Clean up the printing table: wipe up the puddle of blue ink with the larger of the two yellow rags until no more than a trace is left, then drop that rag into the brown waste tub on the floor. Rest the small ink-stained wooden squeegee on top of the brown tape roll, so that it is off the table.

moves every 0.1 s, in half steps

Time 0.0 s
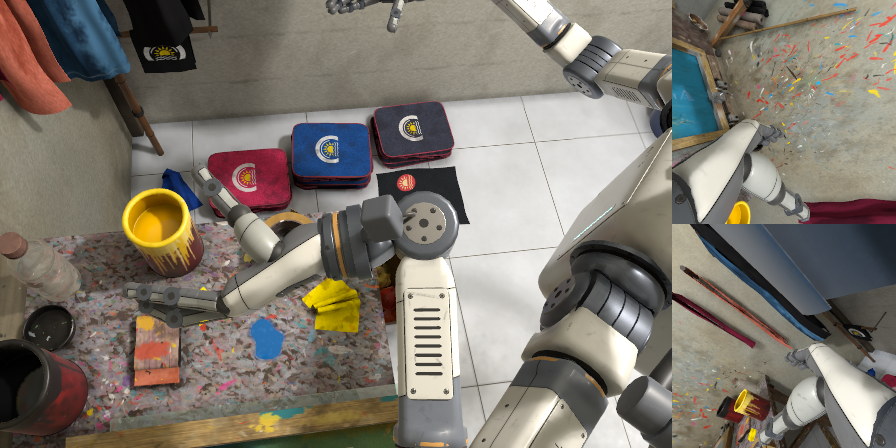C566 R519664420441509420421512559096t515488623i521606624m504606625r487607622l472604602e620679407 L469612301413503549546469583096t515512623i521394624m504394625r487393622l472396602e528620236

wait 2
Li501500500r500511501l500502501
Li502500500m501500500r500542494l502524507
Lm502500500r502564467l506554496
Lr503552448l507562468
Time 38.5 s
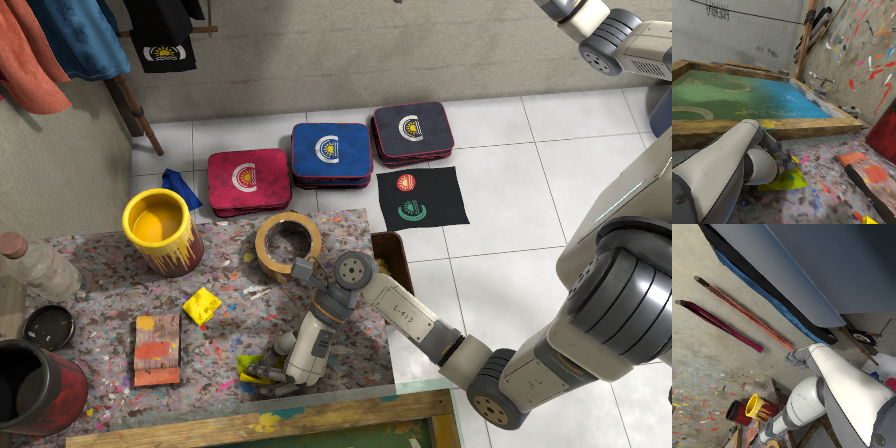C566 R519649420441509420421512559096t515488623i521606624m504606625r487607622l472604602e620664407 L481717287424563484490512599000t512449622i522458623m507442629r490457556l478458550e565684276

L493504511i495512493
L489504504
L489504498i496509495
L493504492
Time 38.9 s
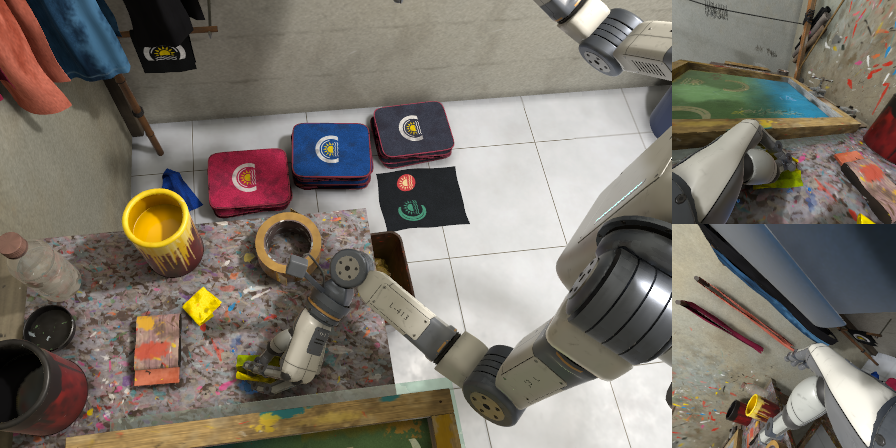C566 R519649420441509420421512559096t515488623i521606624m504606625r487607622l472604602e620664407 L479717287424563485490512599000t512449622i522459622m506442629r490457556l478458550e564684277

L497504491
L489504498m498527484
L479504505
L471504514500502500500
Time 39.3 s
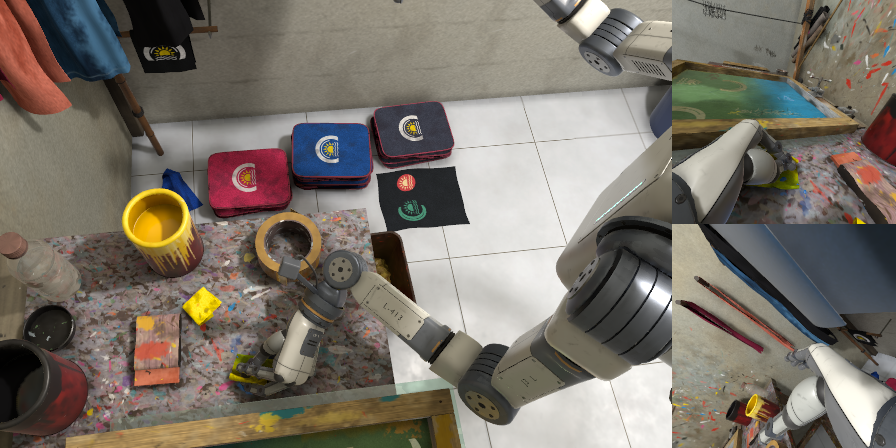C566 R519649420441509420421512559096t515488623i521606624m504606625r487607622l472604602e620664407 L476717287424563484490512599000t512449622i522459622m506442629r490457556l478458550e562684278

L468504517500504500500
L469504521502506499500
L474504524
L484504529500506500500
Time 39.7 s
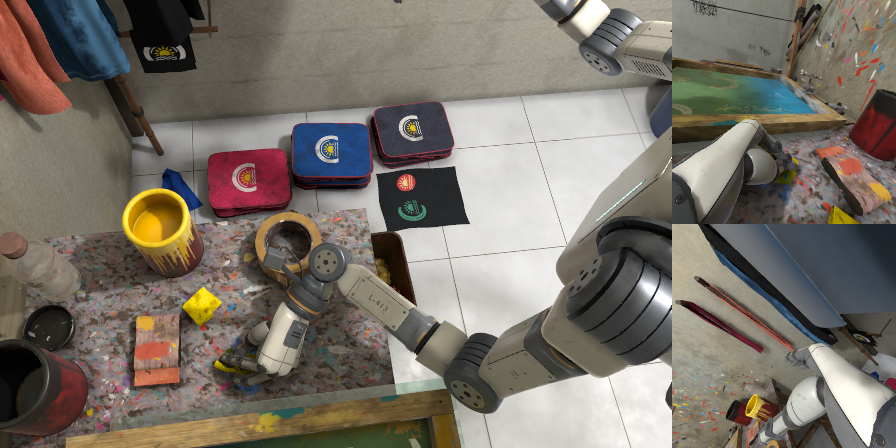C566 R519649420441509420421512559096t515488623i521606624m504606625r487607622l472604602e620664407 L470717291423562487493512599000t512449622i522459622m506442629r490457556l478458550e557683281

L496504533499506498500
L512504530501506497500t507471483e502500506
L524504519e511502496
L529504505
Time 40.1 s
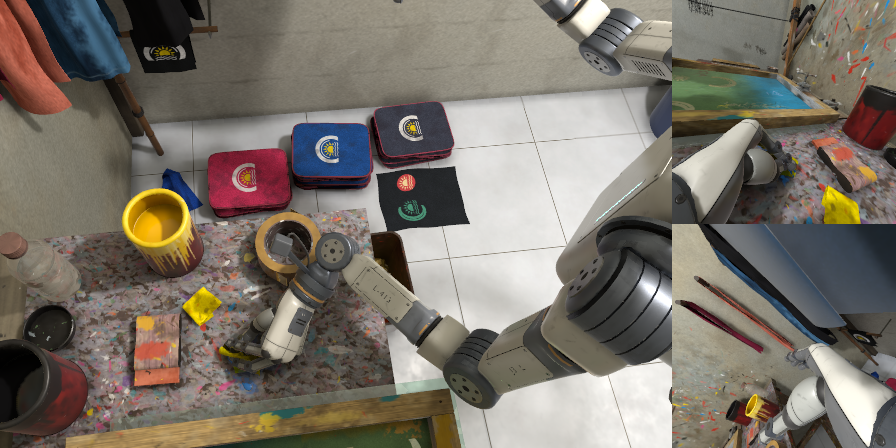C566 R519649420441509420421512559096t515488623i521606624m504606625r487607622l472604602e620664407 L473717296423563489496512599000t512449622i522459622m506442629r490457556l478458550e558683283

L532504493
L533504485
L532504483
L532504483
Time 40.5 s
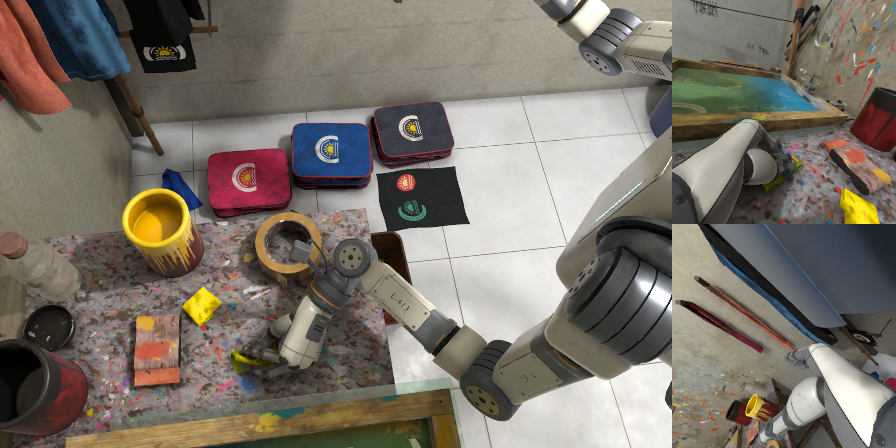C566 R519649420441509420421512559096t515488623i521606624m504606625r487607622l472604602e620664407 L479717293423563489496512599000t512449622i522459622m506442629r490457556l478458550e563684279

L532504483
L534506482500502500500
L535506486
L535504490499504498500
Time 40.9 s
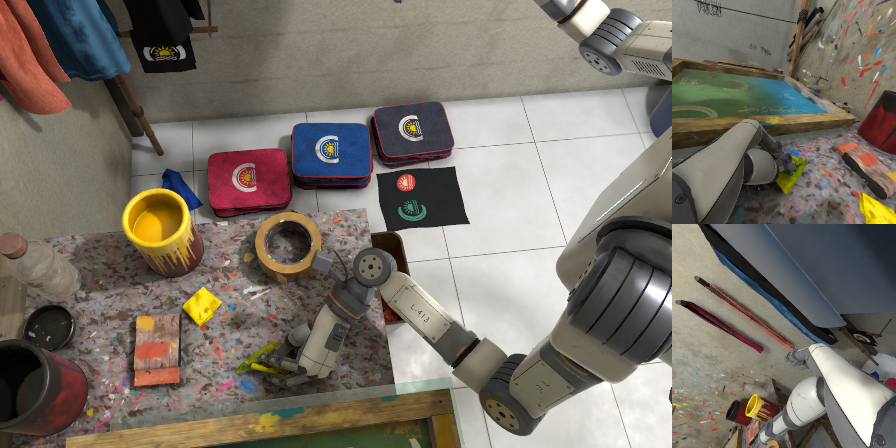C566 R519649420441509420421512559096t515488623i521606624m504606625r487607622l472604602e620664407 L486717290422562490498512599000t512449622i522459622m506442629r490457556l478458550e569684275

L537504496499506498500
L539506502499508498500
L538504506501510497500e523494475
L534496507501510497500
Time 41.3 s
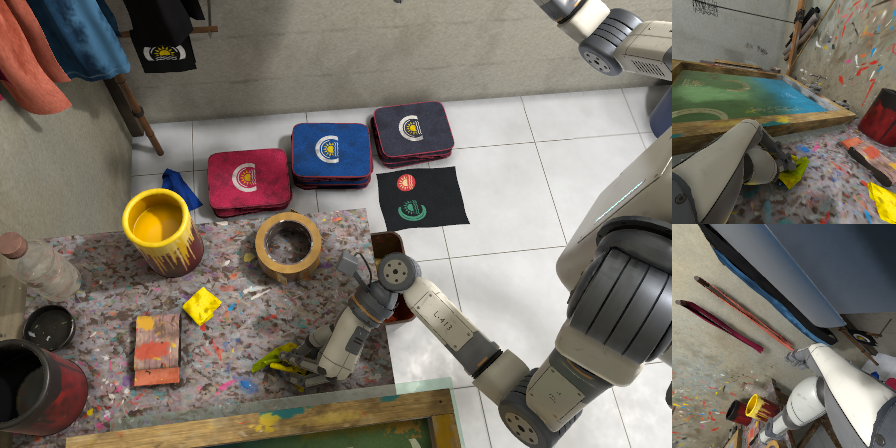C566 R519649420441509420421512559096t515488623i521606624m504606625r487607622l472604602e620664407 L493717291422563496504512599000t512449622i522459622m506442629r490457556l478458550e575683270

L530484507499508498500
L516458505500504500500t507474485i496509495m498526485
L508440506t506481491i497506497m498523488r500499499
L508444523t504489496i499502499m499518491
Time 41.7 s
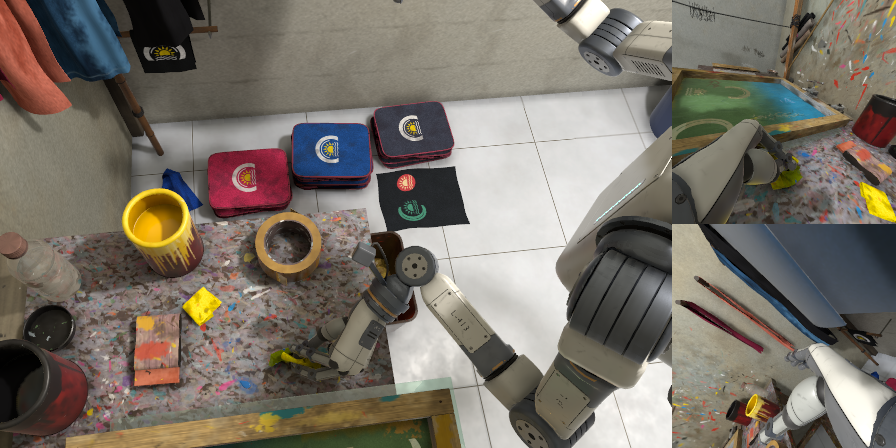C566 R519649420441509420421512559096t515488623i521606624m504606625r487607622l472604602e620664407 L497707293422563498507512599000t513449622i523458623m507442630r490457555l478458550e578682267

L515456544t505486494i498504498m498520490
L523472560t505482491i496506497m497522488r499500500e493510542
L525484566t504489495i498504498m498519490
L521492556t503487494i498506497
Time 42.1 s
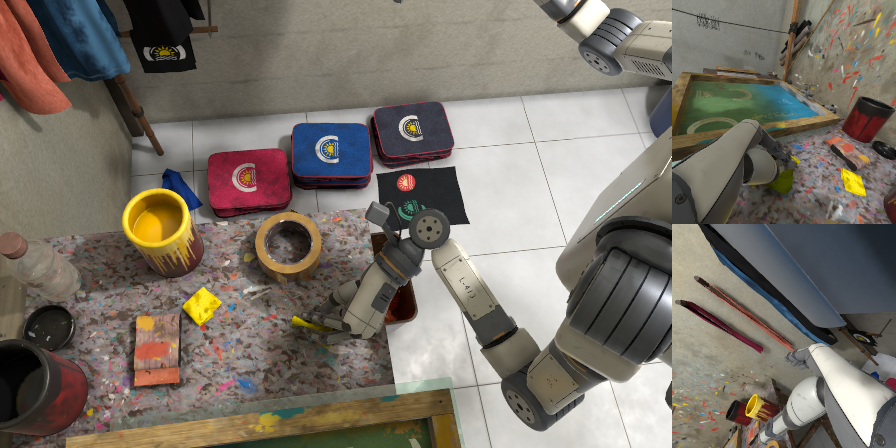C566 R519649420441509420421512559096t515488623i521606624m504606625r487607622l472604602e620664407 L501702305422563498507512599000t514450622i523456623m511442630r490457555l478458550e577684276

L516494539t504489495i499505497
L507498521m494518491
Li497504498
Li498505498
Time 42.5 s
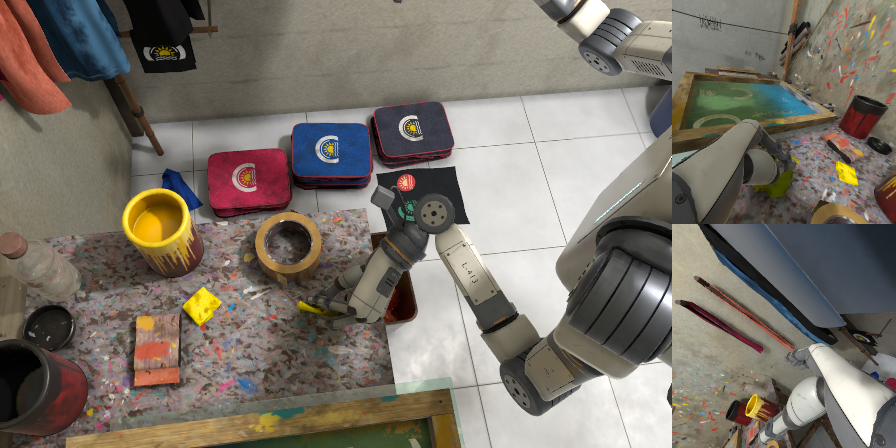C566 R519649420441509420421512559096t515488623i521606624m504606625r487607622l472604602e620664407 L503701309422563498507512599000t511451622i522457623m506442630r489457555l478458550e577685280

hold
hold
hold
hold
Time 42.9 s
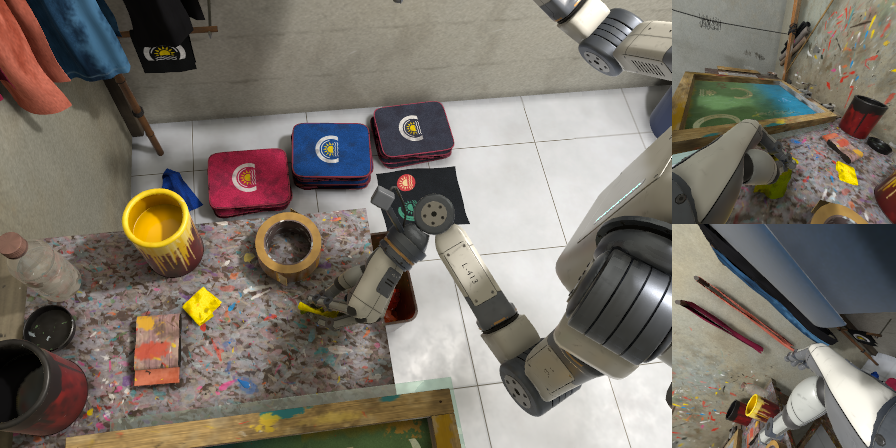C566 R519649420441509420421512559096t515488623i521606624m504606625r487607622l472604602e620664407 L503701309422563498507512599000t511450622i523458623m506442630r489457555l478458550e578685280

hold
hold
hold
hold
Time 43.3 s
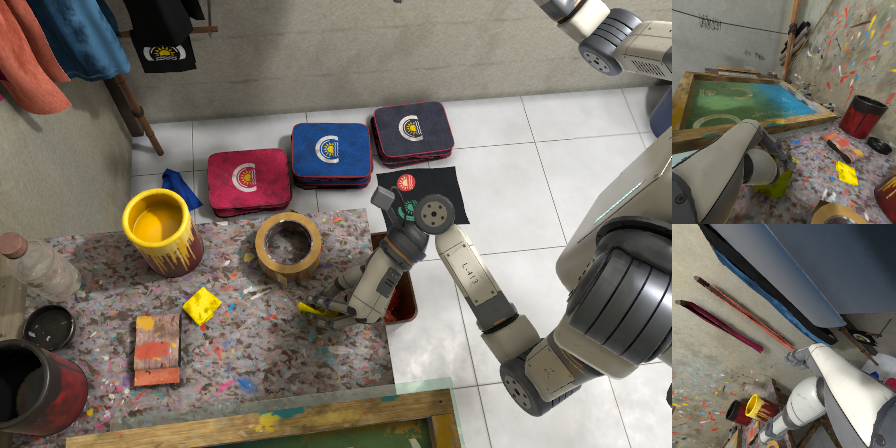C566 R519649420441509420421512559096t515488623i521606624m504606625r487607622l472604602e620664407 L503701309422563498507512599000t511450622i523458623m506442630r489457555l478458550e578685280

hold
hold
hold
hold
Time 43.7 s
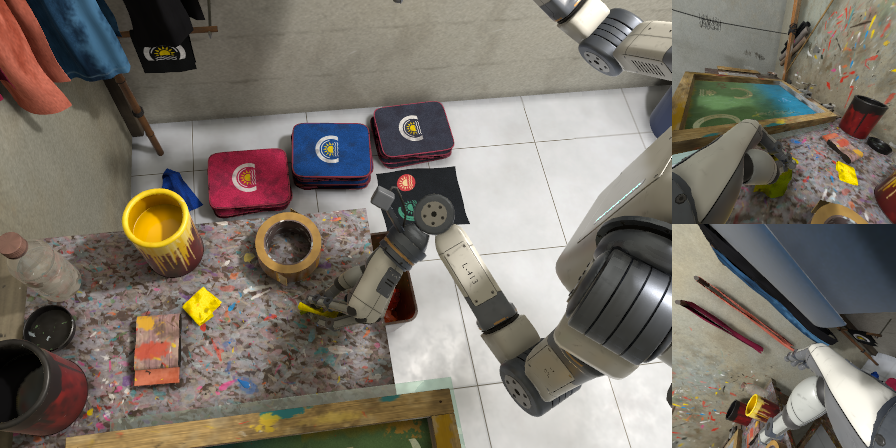C566 R519649420441509420421512559096t515488623i521606624m504606625r487607622l472604602e620664407 L503701309422563498507512599000t511450622i523458623m506442630r489457555l478458550e578685280

hold
hold
hold
hold
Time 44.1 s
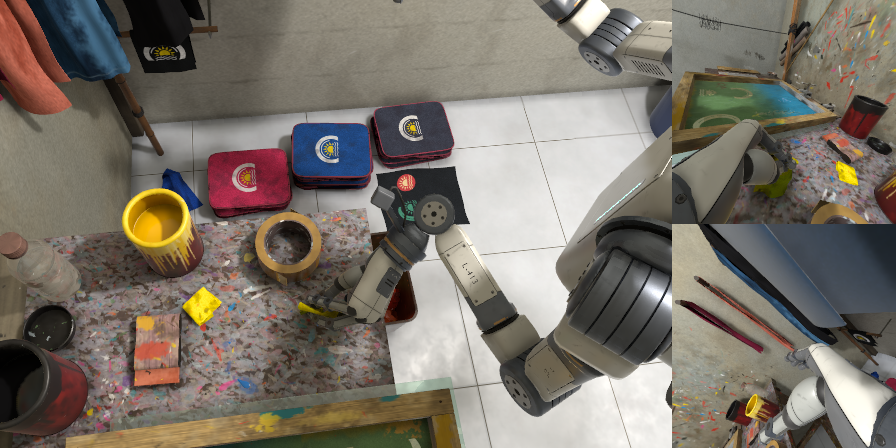C566 R519649420441509420421512559096t515488623i521606624m504606625r487607622l472604602e620664407 L503701309422563498507512599000t511450622i523458623m506442630r489457555l478458550e578685280

hold
hold
hold
hold
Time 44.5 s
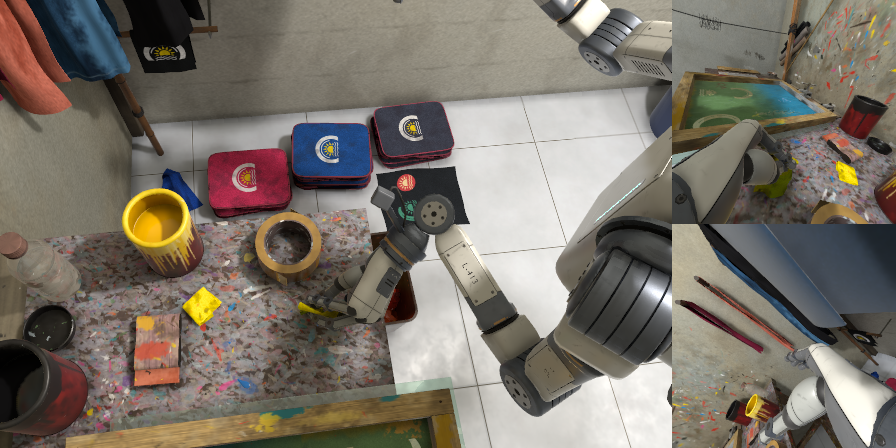C566 R519649420441509420421512559096t515488623i521606624m504606625r487607622l472604602e620664407 L503701309422563498507512599000t511450622i523458623m506442630r489457555l478458550e578685280

hold
hold
hold
hold
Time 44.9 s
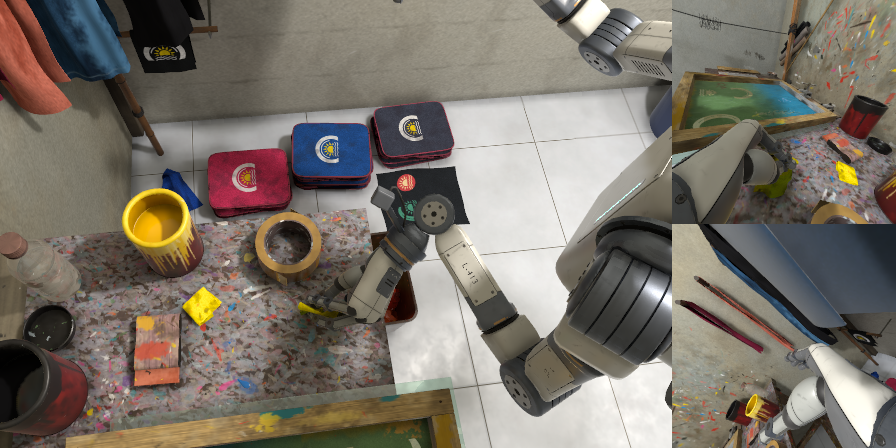C566 R519649420441509420421512559096t515488623i521606624m504606625r487607622l472604602e620664407 L503701309422563498507512599000t511450622i523458623m506442630r489457555l478458550e578685280

hold
hold
hold
hold
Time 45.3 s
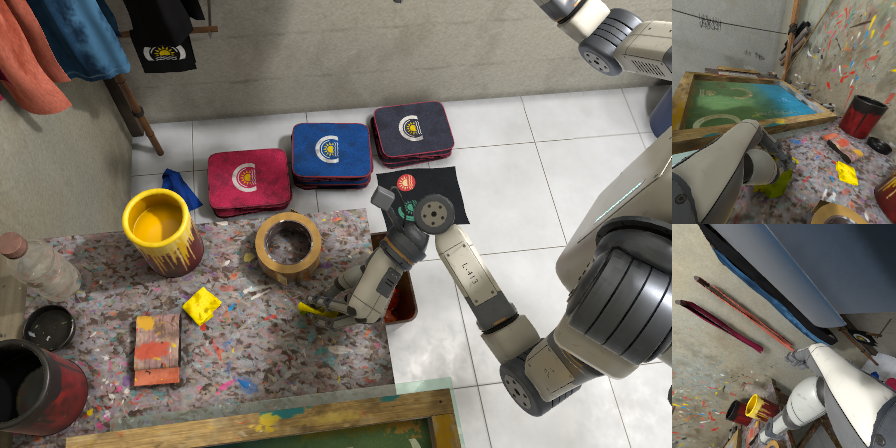C566 R519649420441509420421512559096t515488623i521606624m504606625r487607622l472604602e620664407 L503701309422563498507512599000t511450622i523458623m506442630r489457555l478458550e578685280

hold
hold
hold
hold
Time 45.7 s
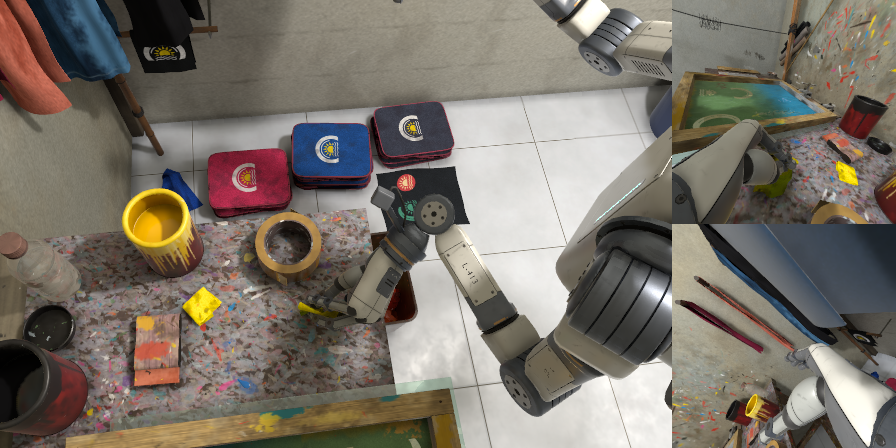C566 R519649420441509420421512559096t515488623i521606624m504606625r487607622l472604602e620664407 L503701309422563498507512599000t511450622i523458623m506442630r489457555l478458550e578685280

hold
hold
hold
hold
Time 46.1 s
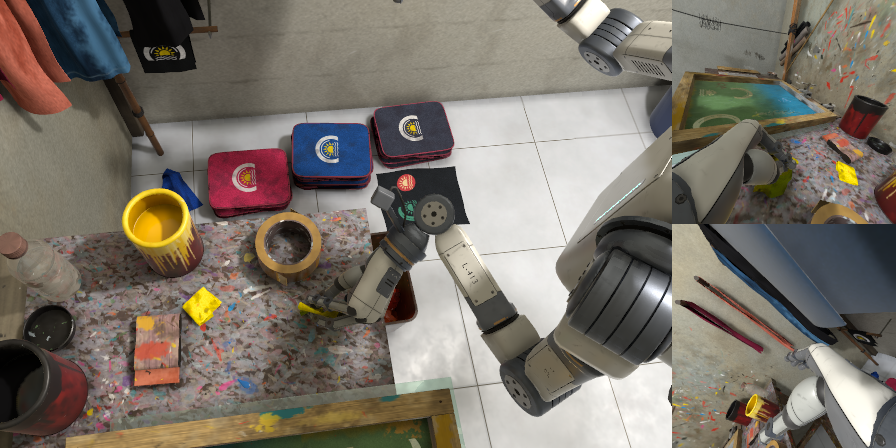C566 R519649420441509420421512559096t515488623i521606624m504606625r487607622l472604602e620664407 L503701309422563498507512599000t511450622i523458623m506442630r489457555l478458550e578685280

hold
hold
hold
hold
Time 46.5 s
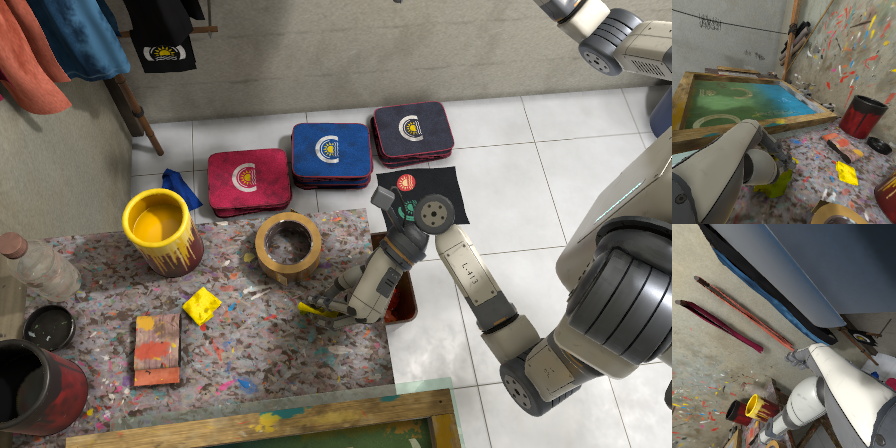C566 R519649420441509420421512559096t515488623i521606624m504606625r487607622l472604602e620664407 L503701309422563498507512599000t511450622i523458623m506442630r489457555l478458550e578685280

hold
hold
hold
hold
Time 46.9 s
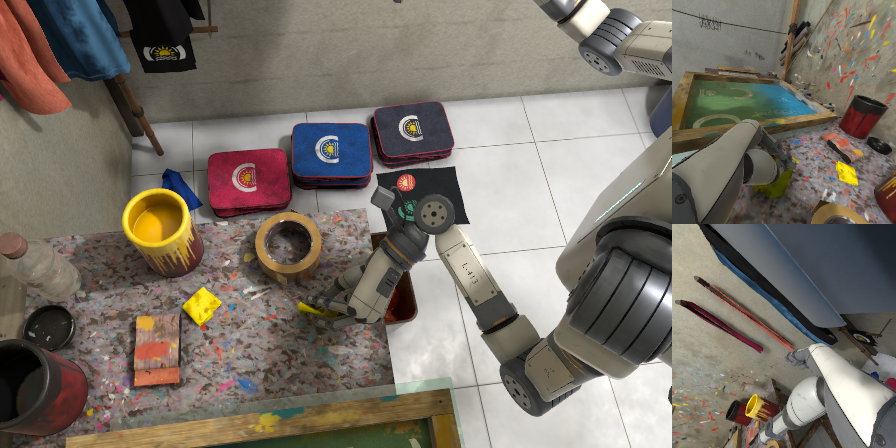C566 R519649420441509420421512559096t515488623i521606624m504606625r487607622l472604602e620664407 L503701309422563498507512599000t511450622i523458623m506442630r489457555l478458550e578685280

hold
hold
hold
hold
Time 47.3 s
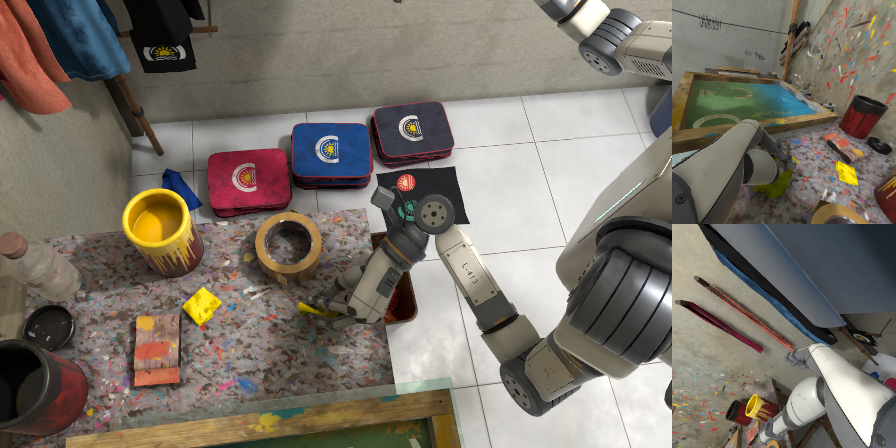C566 R519649420441509420421512559096t515488623i521606624m504606625r487607622l472604602e620664407 L503701309422563498507512599000t511450622i523458623m506442630r489457555l478458550e578685280

hold
hold
hold
hold
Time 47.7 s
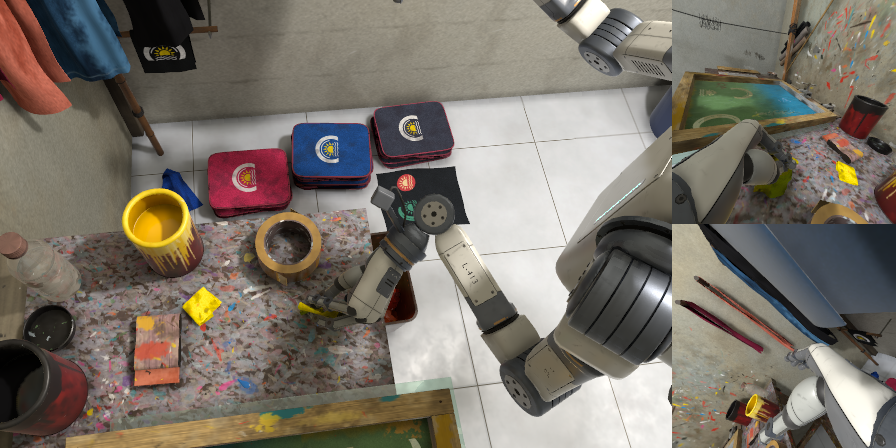C566 R519649420441509420421512559096t515488623i521606624m504606625r487607622l472604602e620664407 L503701309422563498507512599000t511450622i523458623m506442630r489457555l478458550e578685280

hold
hold
hold
hold
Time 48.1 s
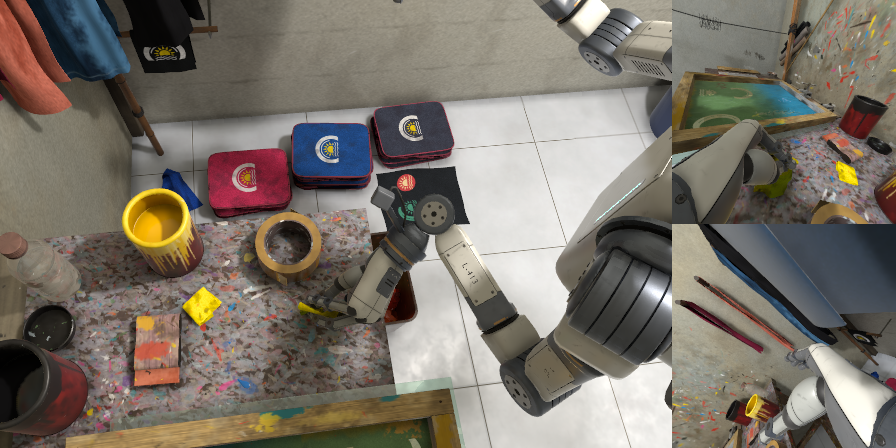C566 R519649420441509420421512559096t515488623i521606624m504606625r487607622l472604602e620664407 L503701309422563498507512599000t511450622i523458623m506442630r489457555l478458550e578685280

hold
L497498499
L485496493500498500500
L465496484500494500500
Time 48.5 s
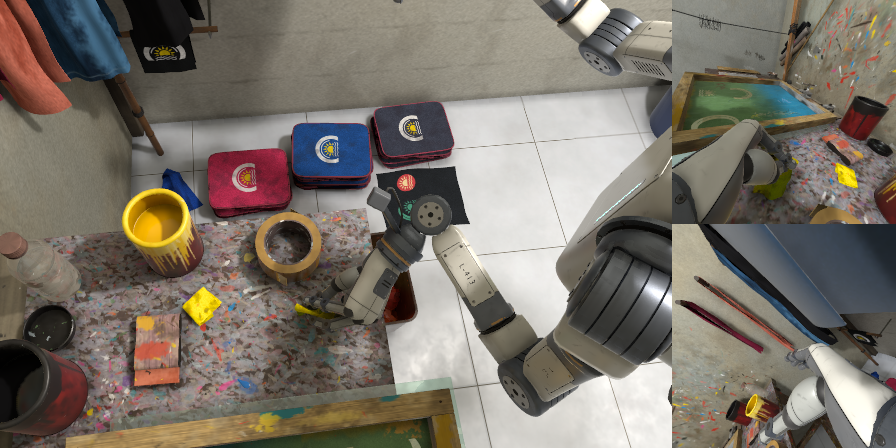C566 R519649420441509420421512559096t515488623i521606624m504606625r487607622l472604602e620664407 L500701308422563497506512599000t511450622i523458623m506442630r489457555l478458550e577685280

L440492474500490500500
L420488464500488500500
L409486457500486500500e435498508
L408484453500484500500t506484494i498505498m499520490e430494507
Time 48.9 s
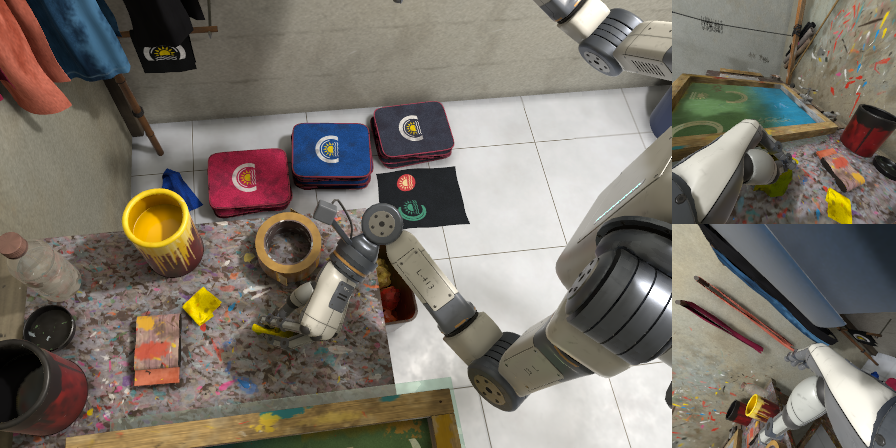C566 R519649420441509420421512559096t515488623i521606624m504606625r487607622l472604602e620664407 L483699299423563489496512599000t511450622i523458623m506442629r489457555l478458550e567685282

L419486441500486500500t506481491i497506497m499521488e444492496
L442490429500490500500t506478489i496507496m498523487e466492476
L471494415t505475486i495509495m495525485
L495502411t507472483i495510494m497527484
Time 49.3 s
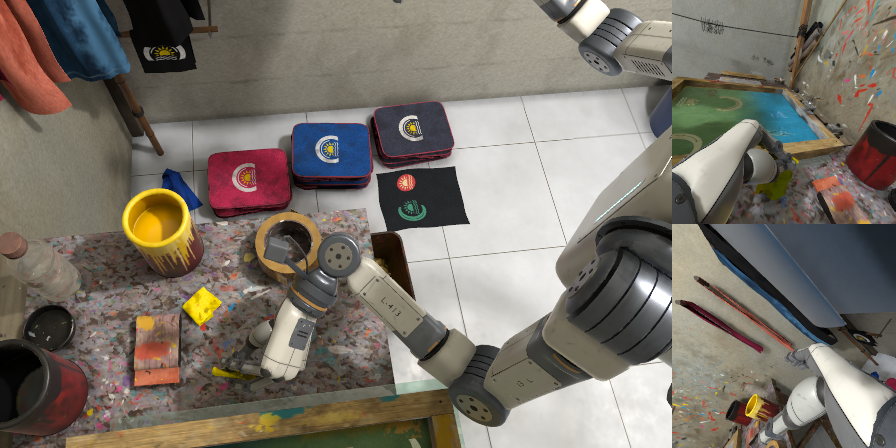C566 R519649420441509420421512559096t515488623i521606624m504606625r487607622l472604602e620664407 L473697283424563485490512599000t512449622i522459622m507442629r489457555l478458550e559683277

L505522435t507473485i496508496m498526485
L504540469t505481490i497506497m497523487
L502546499t504489496i499503499m498519491l500499500
L498542520i498503499m499518491
